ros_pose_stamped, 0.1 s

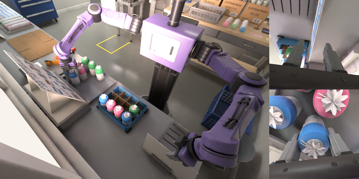R 517 -484 119, 0 0 -100, -66 75 0, 60. L 610 328 271, -2 -32 -95, 100 -6 0, 45. Base. Camera 829 268 808, -53 -35 -77, -59 81 5
right_pose: {position: {x: 0.5166, y: -0.4842, z: 0.1187}, orientation: {x: -0.353, y: 0.936, z: 0.000, w: 0.001}}
right_gripper: {position: 0.0604}
left_pose: {position: {x: 0.6104, y: 0.3279, z: 0.2709}, orientation: {x: 0.718, y: 0.676, z: -0.121, w: 0.112}}
left_gripper: {position: 0.0448}
base: {forward: 0.0000, left: 0.0000, turn_left: 0.000}

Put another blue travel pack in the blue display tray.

right_pose: {position: {x: 0.5143, y: -0.4614, z: 0.1715}, orientation: {x: -0.354, y: 0.935, z: 0.000, w: 0.000}}
right_gripper: {position: 0.0554}
left_pose: {position: {x: 0.6097, y: 0.3284, z: 0.2711}, orientation: {x: 0.718, y: 0.676, z: -0.121, w: 0.113}}
